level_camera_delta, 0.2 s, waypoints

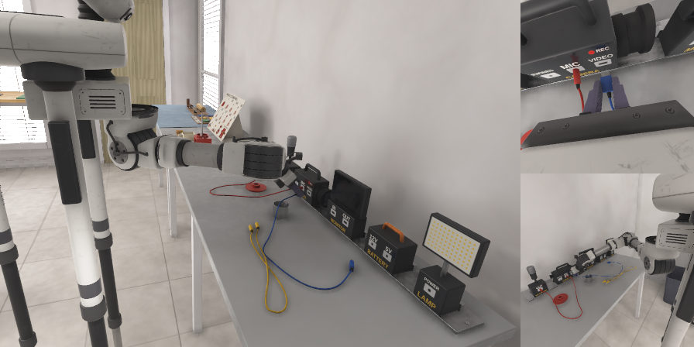R 179 483 1110, 62 75 23, 36 0 -93, 19. Base. Camera 540, 2 35 94, 100 -7 0

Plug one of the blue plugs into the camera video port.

R511499504500500500481 B500500500
